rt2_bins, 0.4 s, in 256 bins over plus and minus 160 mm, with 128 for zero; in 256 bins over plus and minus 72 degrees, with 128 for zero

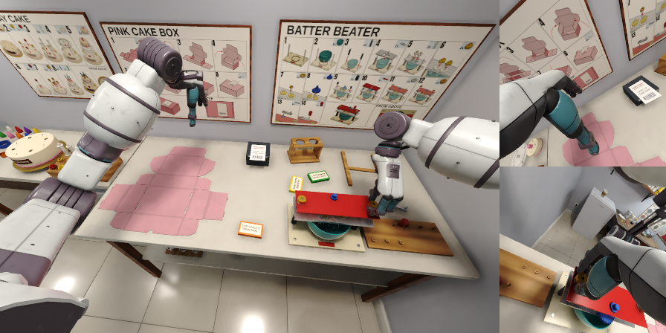R 504 -359 196, 1 0 -100, -100 8 -1, 23, tips 22 36 154, 34 79 155, 9 79 155. L 743 287 348, 0 0 -100, -100 0 0, 119, tips 21 13 152, 30 -130 154, 6 -130 154. Base. Camera 107 10 748, 68 8 -73, 12 -99 0

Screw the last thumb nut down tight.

0 128 128 128 128 128 119 246 129 141 124 127 123 126 127 122 125 128 128 128 128 128 128 0 128 128 128 128 128 128 128 128 128 128 128 128
